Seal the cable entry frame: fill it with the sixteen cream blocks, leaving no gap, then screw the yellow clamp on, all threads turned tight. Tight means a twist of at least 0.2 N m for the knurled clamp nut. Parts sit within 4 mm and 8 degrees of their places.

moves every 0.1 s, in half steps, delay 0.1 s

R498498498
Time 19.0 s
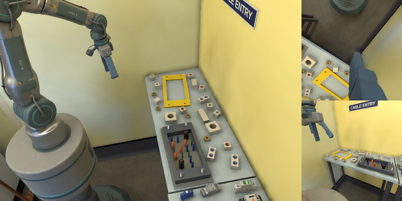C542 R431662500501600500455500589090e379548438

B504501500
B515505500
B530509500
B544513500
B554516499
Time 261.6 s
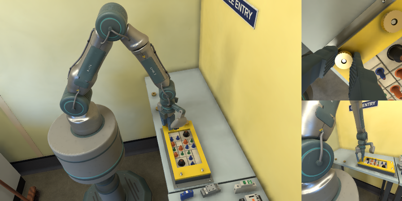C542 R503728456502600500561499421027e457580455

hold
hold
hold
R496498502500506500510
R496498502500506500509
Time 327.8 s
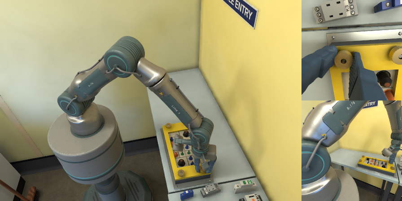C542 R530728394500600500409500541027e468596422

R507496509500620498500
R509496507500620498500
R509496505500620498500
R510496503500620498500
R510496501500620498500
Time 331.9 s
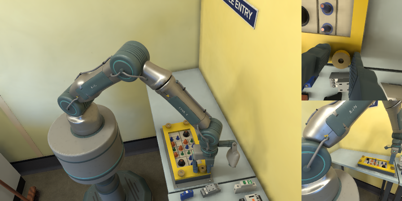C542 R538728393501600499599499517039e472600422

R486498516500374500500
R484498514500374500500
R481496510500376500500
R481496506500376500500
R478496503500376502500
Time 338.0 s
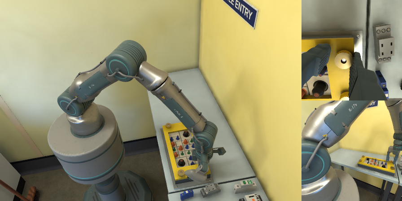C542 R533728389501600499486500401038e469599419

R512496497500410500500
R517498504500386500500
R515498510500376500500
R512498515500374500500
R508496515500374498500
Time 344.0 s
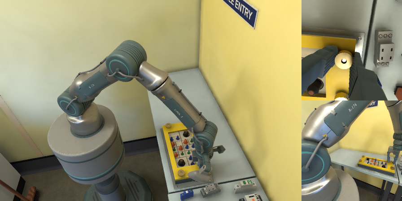C542 R533728389501600499487499401026e470599420

hold
hold
hold
R498496500502500500512
hold
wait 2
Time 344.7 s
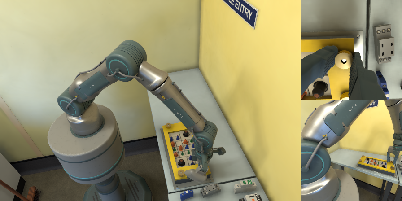C542 R532728389500600499482500402032e470599419

hold
hold
R498498500500490500500
R499496494500474500500
R505496493500446500500
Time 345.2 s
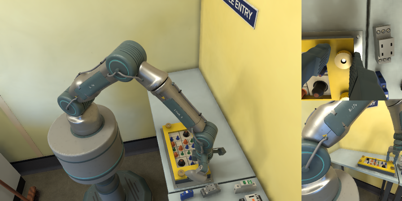C542 R533728389500600500486500401039e470599419

R512496497500410500500
R515498504500384498500
R515498510500376498500
R512498515500374498500
R510496517500374500500
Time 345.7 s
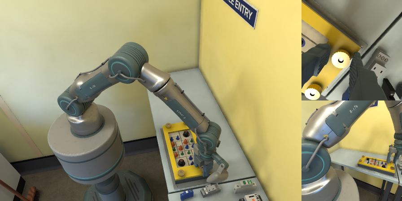C542 R536728389500600500568500426039e472601420

R506496517500374500500
R502496518500376498500
R497498521500376498500
R493496521500374498500
R488496520500374500500
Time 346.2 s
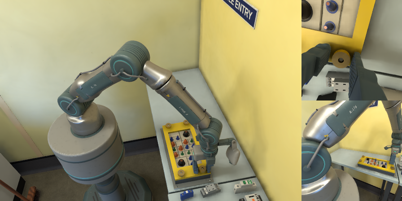C542 R538728394501600499596500528039e472600422

R484496514500374500500
R481498512500376500500
R479498509500376500500
R480496505500374500500
R478496501500374502500
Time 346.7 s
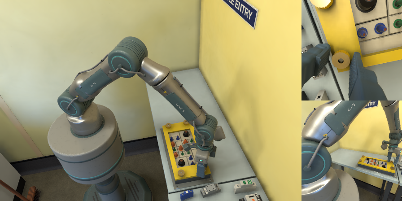C542 R534728397501600499517501599039e470597424

R479496497500376502500
R479498493500376500500
R482498488500374500500
R484496486500374500500
R488496485500374502500
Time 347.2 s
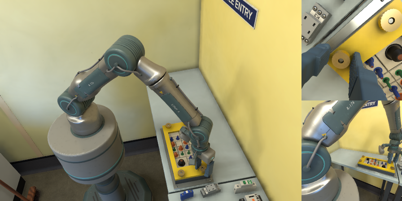C542 R530728395501600499426501567039e468596423

R492498483500374500500
R498498482500374500500
R502498482500376500500
R506496487498402500500
R508498497498448500500
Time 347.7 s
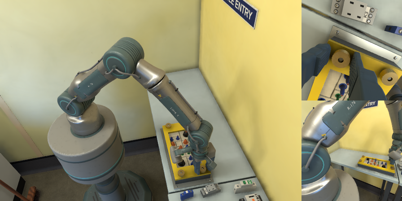C542 R529728391500600500407501463039e468597420

R505498505500484500462
hold
hold
hold
R496498502500516498500
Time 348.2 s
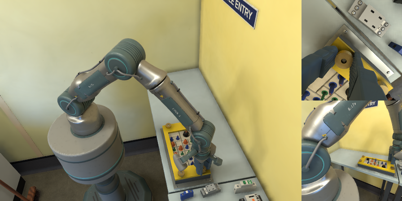C542 R530728390500600500418500443026e469598420

R497498504500542498500
R495496509500574498500
R495496511500602498500
R498496514500618498500
R500496514500624498500
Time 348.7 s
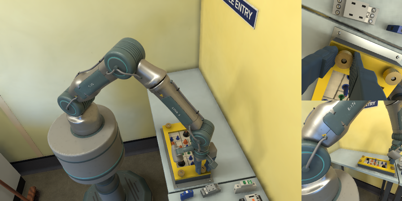C542 R530728392500600500400500497026e469597421

R502496514500626500500
R505496511498624500500
R507496509498624500500
R509496507498624500500
R509496505500626500500
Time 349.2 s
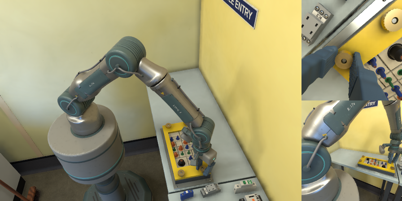C542 R532728395500600500453500588026e470597423

R510496501500626500500
R510496499498624500500
R510496497498624500500
R507496493498624500500
R505496491500624500500
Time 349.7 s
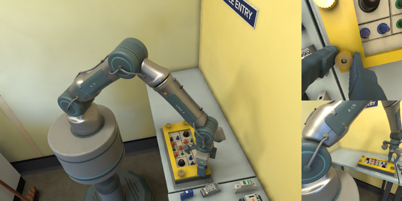C542 R535728395501600500549499587026e471599422

R503496490500626500500
R500496488500626502500
R498496488500624502500
R495496489500624502500
R493496489500624502500
